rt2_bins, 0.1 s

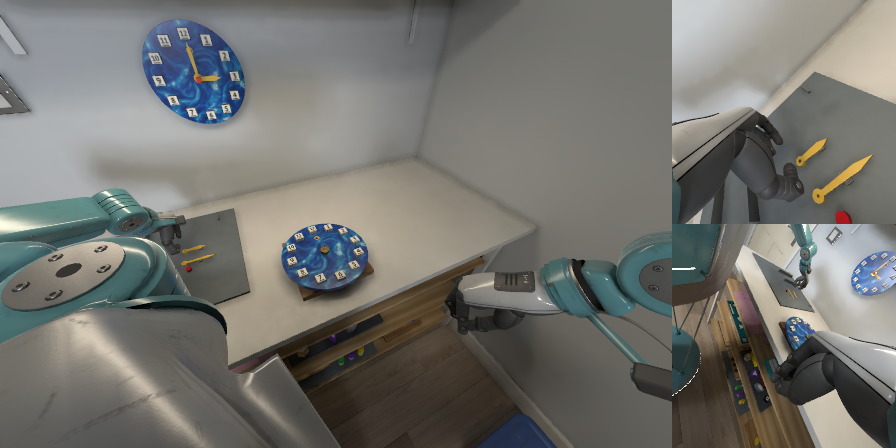R 419 40 143, 0 0 -100, -26 97 0, 0, tips 11 42 121, 22 48 125, 3 51 126. L 132 688 43, 0 0 -100, -32 -95 0, 20, tips 17 -22 106, 17 -72 108, 7 -43 74. Base. Head 47 41. Camera 154 62 502, 52 55 -66, 73 -68 0

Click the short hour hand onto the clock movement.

0 128 128 128 128 128 128 255 128 128 128 128 128 128 128 128 128 128 128 128 128 128 128 199 128 128 128 128 128 128 128 128 128 128 128 128 128 128
